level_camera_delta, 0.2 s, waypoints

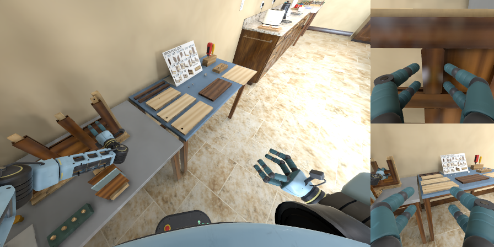R 301 444 192, -58 9 81, 82 7 57, 60, tips 19 -38 131, 19 38 131, -19 38 131, -19 -38 131. L -469 521 399, -76 -1 65, -1 100 0, 41, tips 19 28 130, 19 -30 131, -19 -29 131, -19 29 131. Base. Camera 1463, 0 77 64, 100 0 0

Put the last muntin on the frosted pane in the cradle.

R499500499501501500501t500499501i500500500m500501500r500499500 L511498490500500499502t500502501i500500500m500500500r500500500 B500500500
